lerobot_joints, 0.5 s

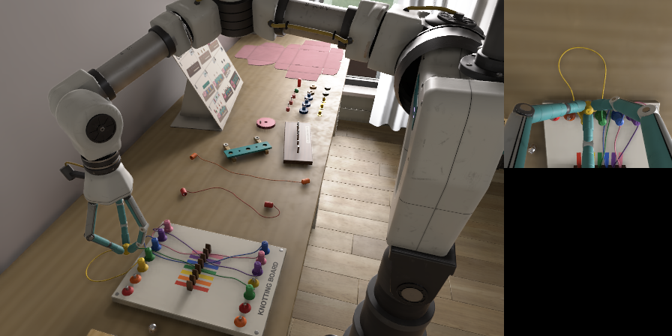R joints 101 6 -114 75 -76 70 0, 536 104 66, 1 0 -100, -43 -90 0, 8, tips 0 -10 198, 9 6 199, -9 5 199. Torso joints 338. Base. Camera 114 502 645, 28 -76 -59, -93 -36 1
{"j1.pos": 101.2, "j2.pos": 6.2, "j3.pos": -114.0, "j4.pos": 75.4, "j5.pos": -76.1, "j6.pos": 70.2, "j7.pos": 0.4, "grip.pos": 5, "thumb_x.pos": 0.0, "thumb_y.pos": -9.9, "thumb_z.pos": 198.2, "index_x.pos": 9.3, "index_y.pos": 5.7, "index_z.pos": 198.9, "middle_x.pos": -8.8, "middle_y.pos": 5.3, "middle_z.pos": 199.1, "t1.pos": 338.5, "forward.pos": 0.0, "left.pos": 0.0, "turn_left.pos": 0.0}

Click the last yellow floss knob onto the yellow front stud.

{"j1.pos": 105.5, "j2.pos": 9.6, "j3.pos": -115.4, "j4.pos": 97.5, "j5.pos": -80.0, "j6.pos": 66.1, "j7.pos": 18.4, "grip.pos": 4, "thumb_x.pos": 0.0, "thumb_y.pos": 4.0, "thumb_z.pos": 193.3, "index_x.pos": -10.6, "index_y.pos": -5.5, "index_z.pos": 190.0, "middle_x.pos": 11.2, "middle_y.pos": -6.8, "middle_z.pos": 190.2, "t1.pos": 339.5, "forward.pos": 0.0, "left.pos": 0.0, "turn_left.pos": 0.0}
